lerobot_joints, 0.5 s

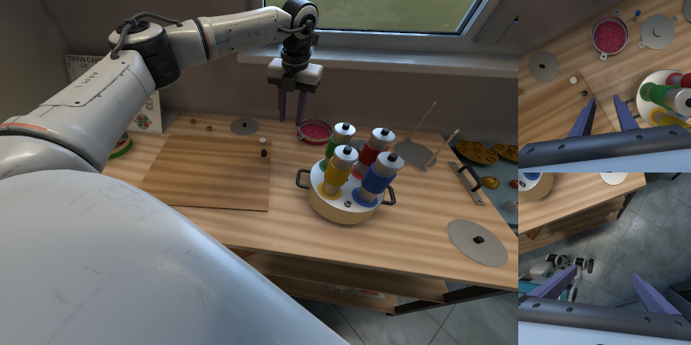R joints 18 108 8 132 -59 97 -138, 269 -349 305, 0 0 -100, 0 -100 0, 128. L joints 96 36 -90 66 -92 88 39, 617 277 211, 14 2 -99, 16 -99 1, 42. Torso joints 371. Base. Head 36 49. Camera 133 46 557, 53 39 -75, 59 -81 0
{"right_j1.pos": 18.3, "right_j2.pos": 108.0, "right_j3.pos": 7.9, "right_j4.pos": 131.7, "right_j5.pos": -59.1, "right_j6.pos": 97.4, "right_j7.pos": -137.8, "right_grip.pos": 100, "left_j1.pos": 95.7, "left_j2.pos": 35.6, "left_j3.pos": -90.2, "left_j4.pos": 65.5, "left_j5.pos": -91.9, "left_j6.pos": 88.4, "left_j7.pos": 39.2, "left_grip.pos": 33, "t1.pos": 370.7, "forward.pos": 0.0, "left.pos": 0.0, "turn_left.pos": 0.0, "pan.pos": 36.1, "tilt.pos": 48.7}

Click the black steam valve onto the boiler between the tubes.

{"right_j1.pos": 18.3, "right_j2.pos": 108.0, "right_j3.pos": 7.9, "right_j4.pos": 131.7, "right_j5.pos": -59.2, "right_j6.pos": 97.4, "right_j7.pos": -137.8, "right_grip.pos": 100, "left_j1.pos": 86.4, "left_j2.pos": 36.2, "left_j3.pos": -91.3, "left_j4.pos": 49.6, "left_j5.pos": -90.3, "left_j6.pos": 84.8, "left_j7.pos": 25.9, "left_grip.pos": 33, "t1.pos": 370.7, "forward.pos": 0.0, "left.pos": 0.0, "turn_left.pos": 0.0, "pan.pos": 36.0, "tilt.pos": 48.7}
